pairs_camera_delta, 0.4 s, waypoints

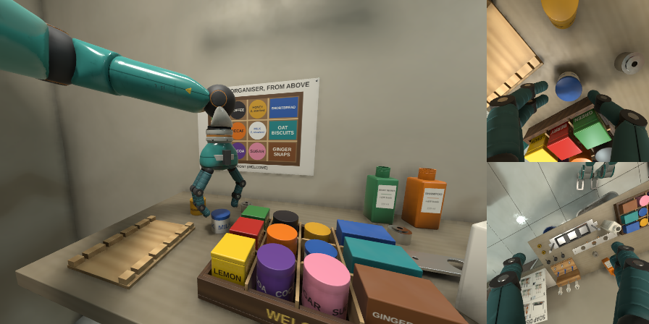R 471 -205 -36, 0 99 15, -76 -10 64, 126, tips 0 -75 146, 12 74 147, -12 74 147. L -55 102 387, -1 99 14, 84 -7 54, 60, tips 0 39 145, 12 -38 146, -12 -38 147. Base. Head 40 8. Camera 219, 0 -99 -14

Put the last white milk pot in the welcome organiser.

R: position x=+0 y=+0 z=+0 | L: position x=+0 y=+23 z=+3 rotation rx=+0.1 ry=+0.0 rz=+0.0 grip=+1 thumb thumb_x=+0 thumb_y=+0 thumb_z=+0 index index_x=+0 index_y=+0 index_z=+0 middle middle_x=+0 middle_y=-1 middle_z=+0 | base forward=+0 left=+0 turn_left=+0.0
